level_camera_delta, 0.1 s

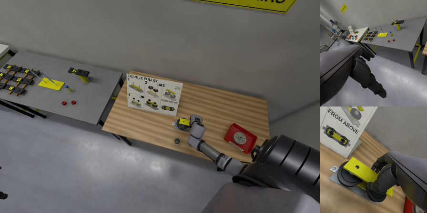R 226 921 314, 0 100 0, 27 0 96, 35, tips 15 23 124, 23 74 125, 5 74 125, -12 43 56, -28 40 51. L -605 570 -39, 0 100 0, 69 0 -73, 96, tips 15 12 123, 26 -105 124, 5 -106 125, -16 -106 122, -40 -102 103. Base. Camera 1883, 0 90 44, 100 0 0

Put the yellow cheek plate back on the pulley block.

R500503501500500500485t505542482i498479494m500477491r500500500l500500501 L500500500 B500500500
